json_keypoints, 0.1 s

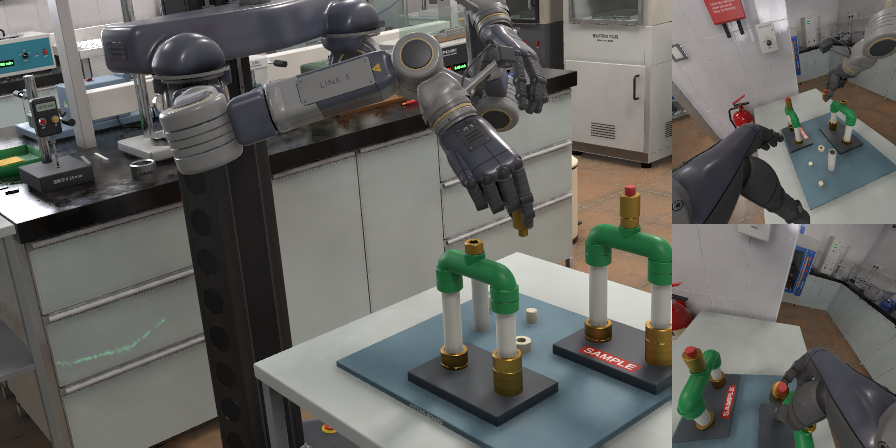R 672 -191 255, 20 28 -94, 81 -58 0, 12, tips 15 28 124, 16 63 125, 7 45 63, -10 42 56, -22 41 51. L 474 98 325, -1 -43 -90, -97 21 -9, 96, tips 15 12 123, 21 -106 124, 4 -106 125, -13 -107 122, -28 -104 102. Base. Camera 1197 -1114 629, -64 70 -33, 76 65 -10
{"right": {"points": [647.9, -224.3, 367.9, 659.4, -181.5, 255.3, 685.1, -200.0, 255.3], "thumb": [14.9, 27.7, 124.3], "index": [15.6, 63.3, 125.3], "middle": [6.7, 45.4, 62.9], "ring": [-9.6, 42.3, 56.3], "little": [-21.6, 41.3, 51.5]}, "left": {"points": [475.3, 149.6, 433.9, 417.2, 110.4, 320.6, 530.2, 86.0, 330.4], "thumb": [15.1, 12.0, 123.1], "index": [21.1, -105.6, 124.2], "middle": [4.0, -106.2, 125.3], "ring": [-12.5, -106.9, 121.5], "little": [-28.1, -104.4, 102.2]}, "base": [0.0, 0.0, 0.000]}

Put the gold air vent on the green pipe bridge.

{"right": {"points": [618.2, -256.2, 382.2, 634.8, -216.9, 269.6, 651.0, -228.6, 269.6], "thumb": [15.9, 38.5, 121.9], "index": [17.1, 52.6, 122.3], "middle": [6.7, 44.8, 63.6], "ring": [-9.7, 42.5, 56.0], "little": [-21.3, 41.4, 51.5]}, "left": {"points": [474.8, 149.2, 434.0, 416.8, 110.0, 320.5, 529.8, 85.6, 330.5]}, "base": [0.0, 0.1, 0.000]}
